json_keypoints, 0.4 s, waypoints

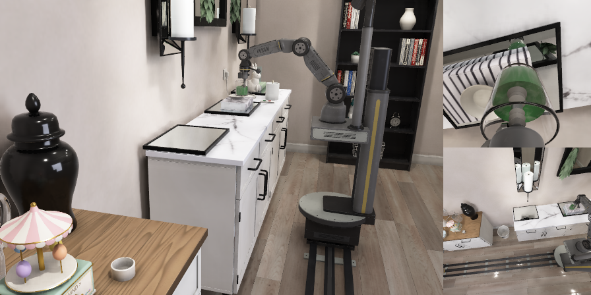R 612 -57 165, 0 0 -100, 3 100 0, 0. Base. Camera 187 2388 525, 22 -93 -29, -97 -23 2
{"arm": {"points": [612.3, -57.4, 285.0, 611.5, -67.2, 165.0, 612.1, -47.2, 165.0]}, "base": [0.0, 0.0, 0.000]}

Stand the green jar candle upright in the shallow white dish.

{"arm": {"points": [650.9, -135.3, 285.0, 650.6, -145.3, 165.0, 651.1, -125.3, 165.0]}, "base": [0.0, -0.5, 0.000]}
